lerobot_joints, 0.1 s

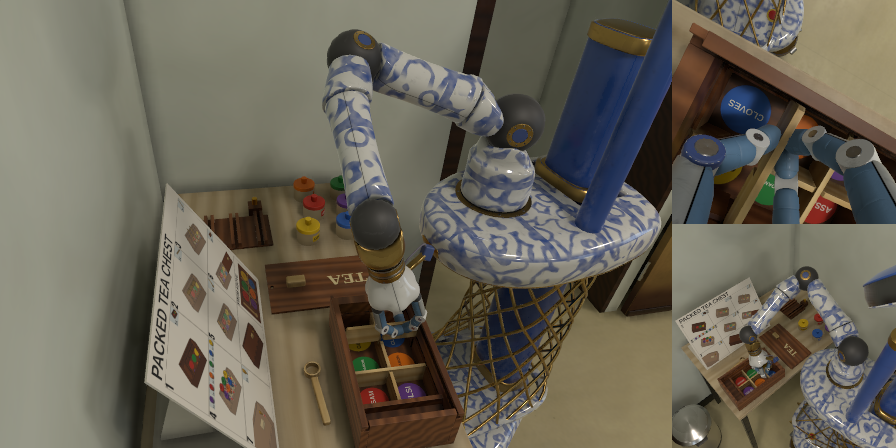R joints -153 -68 -112 115 -58 64 -6, 366 177 82, -30 4 -95, 21 98 -3, 1, tips 0 -11 146, 5 5 145, -5 5 144. Torso joints 571. Base. Camera 738 669 759, -34 -72 -60, -92 39 5
{"j1.pos": -153.3, "j2.pos": -67.9, "j3.pos": -111.6, "j4.pos": 114.8, "j5.pos": -57.6, "j6.pos": 64.2, "j7.pos": -5.7, "grip.pos": 1, "thumb_x.pos": 0.0, "thumb_y.pos": -10.7, "thumb_z.pos": 145.8, "index_x.pos": 5.0, "index_y.pos": 5.3, "index_z.pos": 144.7, "middle_x.pos": -5.4, "middle_y.pos": 5.4, "middle_z.pos": 144.5, "t1.pos": 571.3, "forward.pos": 0.0, "left.pos": 0.0, "turn_left.pos": 0.0}

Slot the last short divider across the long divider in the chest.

{"j1.pos": -154.4, "j2.pos": -69.8, "j3.pos": -113.9, "j4.pos": 114.2, "j5.pos": -59.6, "j6.pos": 62.8, "j7.pos": -5.5, "grip.pos": 13, "thumb_x.pos": 0.0, "thumb_y.pos": 12.1, "thumb_z.pos": 131.5, "index_x.pos": -17.3, "index_y.pos": -10.5, "index_z.pos": 125.5, "middle_x.pos": 17.2, "middle_y.pos": -9.8, "middle_z.pos": 124.7, "t1.pos": 571.4, "forward.pos": -0.1, "left.pos": 0.2, "turn_left.pos": 0.0}
